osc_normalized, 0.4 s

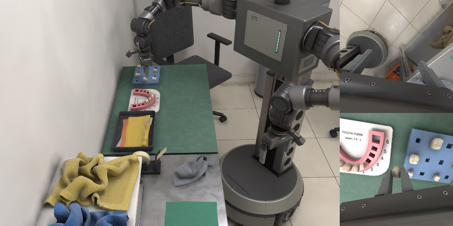R 417 -555 104, 0 0 -100, -26 -96 0, 18. L 379 328 148, 0 -1 -100, 99 -14 0, 108. Base. Camera 1190 850 1096, -42 -65 -63, -82 58 -5

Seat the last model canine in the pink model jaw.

[0.134, 0.228, 0.001, 0.004, 0.001, -0.437, 0.99, 0.000, 0.000, 0.000, 0.000, 0.000, 0.000, -0.96, 0.000, 0.000, 0.000]
